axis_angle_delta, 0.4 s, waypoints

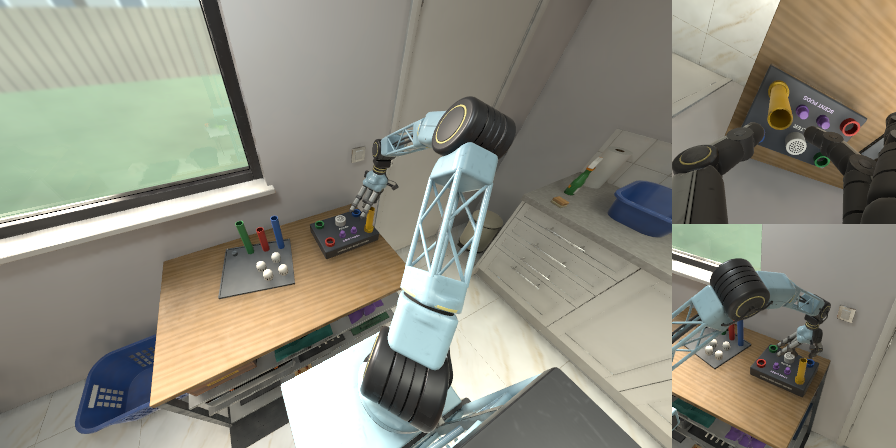R 718 -362 252, 4 9 -100, -43 90 6, 49, tips 0 -37 176, 30 119 162, 0 35 178, -30 121 160. Base. Camera 14 167 939, 65 -31 -69, -43 -90 0

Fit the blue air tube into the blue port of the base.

position: 5.0 14.9 2.1; rotation: -0.23 0.87 0.44 1.0; gripper: 4.9; thumb: 0.0 0.0 0.0; index: 0.0 0.4 -0.4; middle: 0.0 0.0 0.0; ring: 0.0 0.2 -0.2
base: 0.0 0.0 0.0
